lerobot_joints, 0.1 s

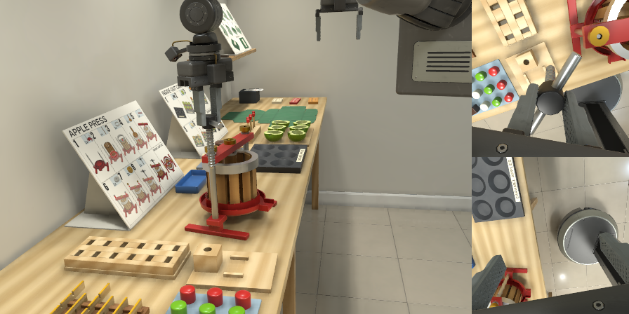R joints 144 49 -128 123 -77 31 -137, 420 -360 442, 0 0 -100, -92 -40 0, 110. L joints 117 41 -119 115 -71 13 -35, 481 298 313, 0 0 -100, -29 -96 0, 29. Torso joints 815. Base. Camera -46 1069 511, 49 -82 -29, -86 -50 -5
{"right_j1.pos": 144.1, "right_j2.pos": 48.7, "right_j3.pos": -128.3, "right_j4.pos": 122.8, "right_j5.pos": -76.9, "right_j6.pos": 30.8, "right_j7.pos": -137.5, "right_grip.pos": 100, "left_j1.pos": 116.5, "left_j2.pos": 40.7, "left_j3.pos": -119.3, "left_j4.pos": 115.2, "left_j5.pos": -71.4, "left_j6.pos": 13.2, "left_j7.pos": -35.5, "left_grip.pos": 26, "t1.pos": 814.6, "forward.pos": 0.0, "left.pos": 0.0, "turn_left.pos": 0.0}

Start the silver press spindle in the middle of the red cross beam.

{"right_j1.pos": 144.1, "right_j2.pos": 48.8, "right_j3.pos": -128.3, "right_j4.pos": 122.8, "right_j5.pos": -76.9, "right_j6.pos": 30.7, "right_j7.pos": -137.5, "right_grip.pos": 100, "left_j1.pos": 117.3, "left_j2.pos": 35.7, "left_j3.pos": -116.8, "left_j4.pos": 112.7, "left_j5.pos": -72.3, "left_j6.pos": 16.5, "left_j7.pos": -15.2, "left_grip.pos": 0, "t1.pos": 815.2, "forward.pos": 0.0, "left.pos": 0.0, "turn_left.pos": 0.0}
